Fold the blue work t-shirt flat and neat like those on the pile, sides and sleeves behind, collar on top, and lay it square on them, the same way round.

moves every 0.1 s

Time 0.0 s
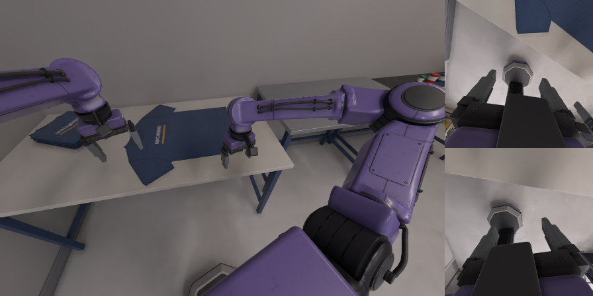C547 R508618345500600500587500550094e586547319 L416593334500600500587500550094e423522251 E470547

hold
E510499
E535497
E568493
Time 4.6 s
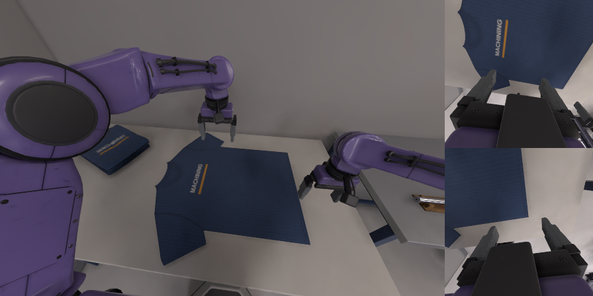C545 R571619315500600500599500489094e619547247 L490593360500600500599500489094e448523289 E506545

E513549
E510539
hold
hold
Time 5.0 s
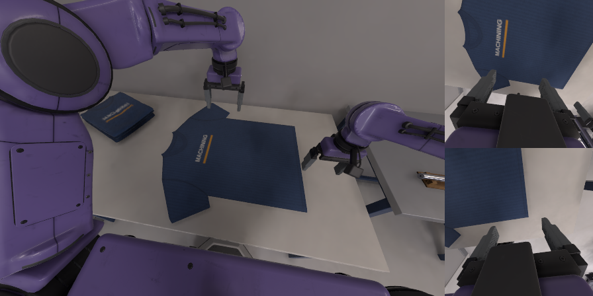C554 R574616314500600500599500485094e619544245 L495591361500600500599500485094e450520292 E508554

hold
hold
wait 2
R500501500500499500500 L497502499500501500500
R500502501500498500500 L494504499500502500500
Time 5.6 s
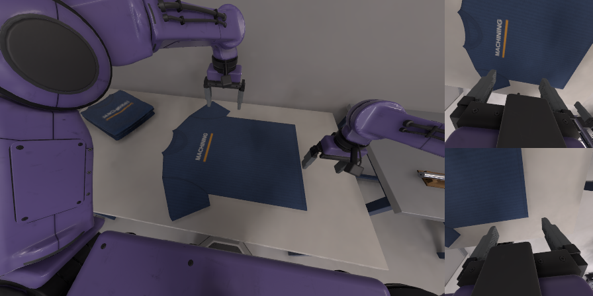C554 R574616314500600500599500486094e619544244 L495591361500600500599500485094e450520293 E509554

R501504501500496500500 L487509497500504500500
R501506502500494500497 L481513496500507500497
R501508503500491500500 L472519494500509500500
R501511504500488500500 L466523493500512500497
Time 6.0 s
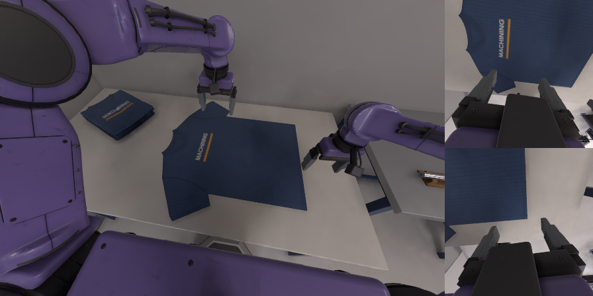C554 R575618314500600500600500494091e619545245 L488596360500600500597500476090e445519292 E509554

R502514505500485500500 L459528492500515500500
R503516505500483500496 L455533491500517500497
R503518506500481500500 L452536491500519500500
R503520506500480500500 L451538490500520500500
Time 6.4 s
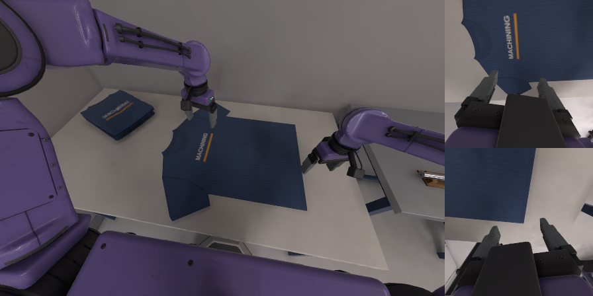C554 R576624316500600499599500515087e620548248 L472608357500600500590500456087e434517291 E509554

R503522506500479500500 L451539490500521500500
R503522505501479500495e503514507 L453539490500521501496
R503522505501479500500e503514507 L456539491500522501500
R503522504501479500500e502513507 L459538491500522501497
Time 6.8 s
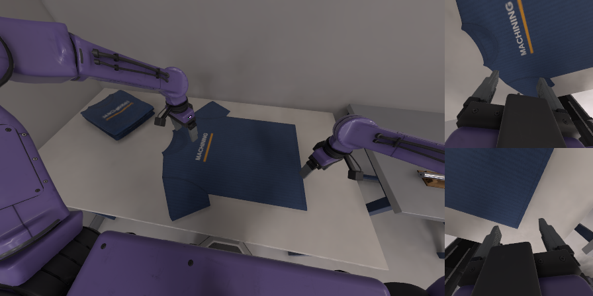C554 R577632318500600500592500540082e621552251 L456622354500600500575500434080e422519293 E509554

R503523504500479500500e501511508 L462537492500521500500
R502523504500479500496e501511508 L464536492500521500500
R502524504500479500500 L466536493500521500500e470518508
R502524504501479500497 L469535494500521500495e473519508
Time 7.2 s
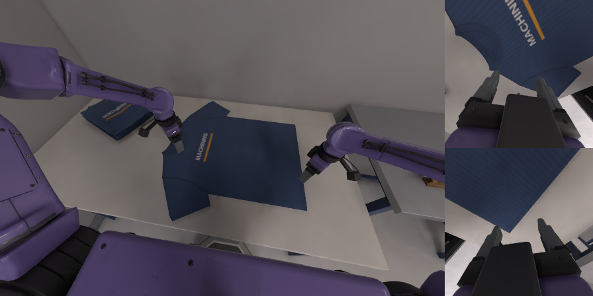C554 R578641320500600499578500562075e621556254 L443635351500600500556500417075e411525295 E509554

R502524503501479500500 L472535494500521500500e476520508
R502524503500479500500 L475534495500521501500e480520507
R502524503500479500500 L478533495500521501500
R501525502500479500495 L480533495500521500496
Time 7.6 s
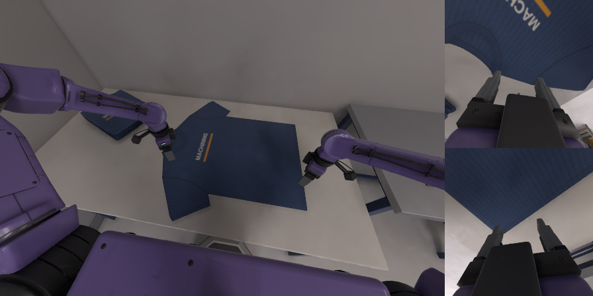C554 R578649321500600499559501580070e621559257 L434647349500600500532500405071e403532298 E509554

R501526502501479500500 L482532496500521500500
R501526501501479500500 L485531497500521500500
R501525501500480500500 L488529498501520500500
R501524501500481500497 L491527498501519500496
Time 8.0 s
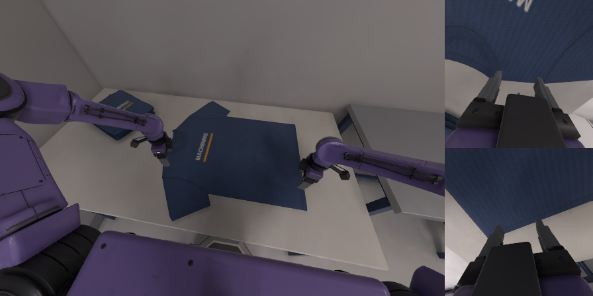C554 R579658321500600499537500593067e620563260 L429658348500600500507500400067e399540301 E509554

R500522501500483500500 L494524499500517500500
R500519500501486500500 L496520499500515500500
R500515500501489500500 L498516500500512500500
R500511500500491500500 L499512500501509500500
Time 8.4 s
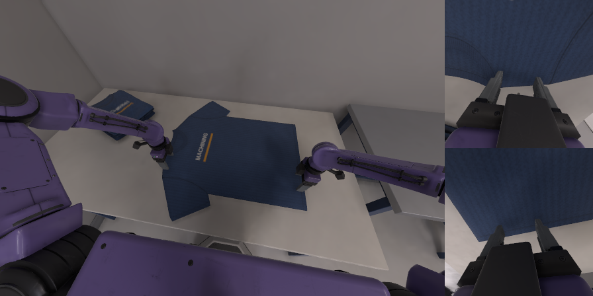C554 R579665321500600500521500598067e620565263 L428665348500600500489500401067e397545303 E509554

R500508500500493500500 L500509499500507500500
R500505500
R500503500500498500500 L500503500500502500500
hold
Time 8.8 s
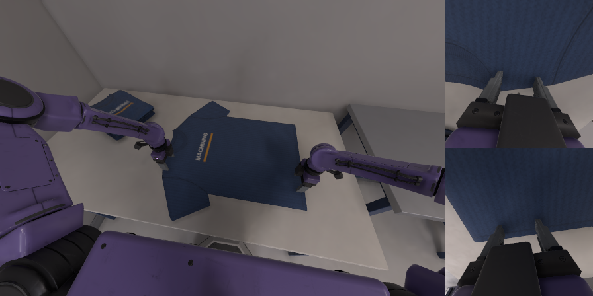C554 R579667321500600500516500599067e619566264 L428667348500600500484500401067e397547304 E509554

hold
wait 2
R500501500 L500501500
R500502500 L500502500
R500503500 L500503500
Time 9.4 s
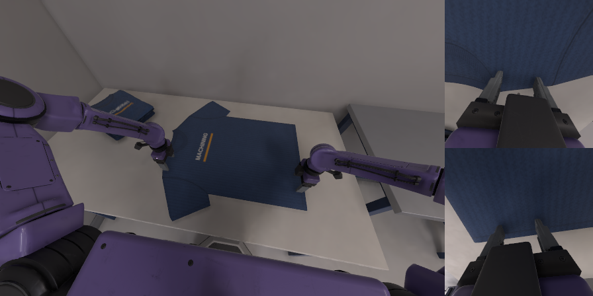C554 R579667322500600500516500599067e619566264 L428667348500600500484500401067e397547305 E509554

R500504500 L500504500
R500504500 L500504500
R500504500500500500497 L500504500500500500497
R500504499 L500504500
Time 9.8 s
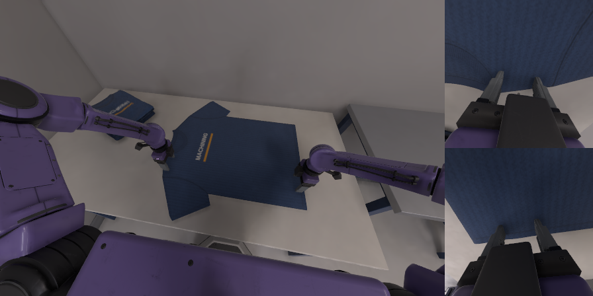C554 R579668322500600500516500599064e619567265 L428668348500600500484500401064e398548306 E509554

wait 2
R501504500500500500500
L499503500
R500503500500500500503 L499503500500500500503
hold
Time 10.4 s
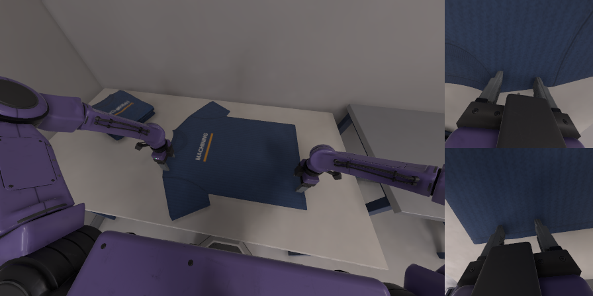C554 R579668322500600500516500599067e619567265 L428668348500600500484500401067e397548306 E509554

hold
R501503500500500500497 L500503500500500500497
hold
hold
